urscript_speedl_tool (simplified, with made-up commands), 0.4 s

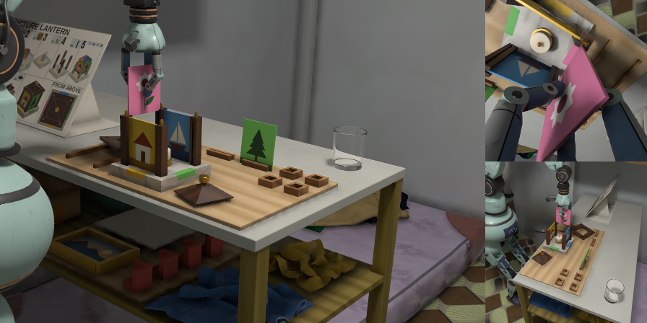R -202 326 1497, 0 100 1, -78 -1 63, 0, tips 0 -9 145, 5 3 145, -5 3 145. Base. Camera 1298, 1 30 95, 100 -4 0

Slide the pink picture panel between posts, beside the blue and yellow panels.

speedl(in_tool([0.000, 0.000, 0.008, 0.00, 0.00, 0.00]), a=5)
rq_move(180)
set_thumb([0.000, 0.000, 0.000])
set_index([0.000, 0.000, 0.000])
set_middle([0.000, 0.000, 0.000])
set_base([0.000, 0.000, 0.000])
